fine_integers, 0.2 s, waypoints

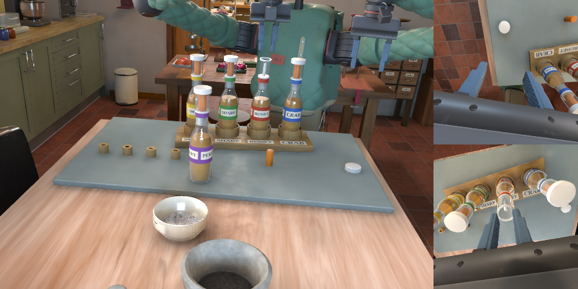R 695 48 1240, 0 0 -100, -34 94 0, 23. L 729 333 1228, 0 -1 -100, 0 -100 1, 60. Base. Camera 1882 359 1449, -86 -33 -40, -37 93 4
69480,4768,123994,-5467,30924,1,2293,72912,33316,122771,31356,-74,-43,6019,0,0,0

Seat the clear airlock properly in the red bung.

69818,4951,123454,-5459,30918,-1,2293,72934,33315,122756,31348,-74,-56,6019,-9,1,0
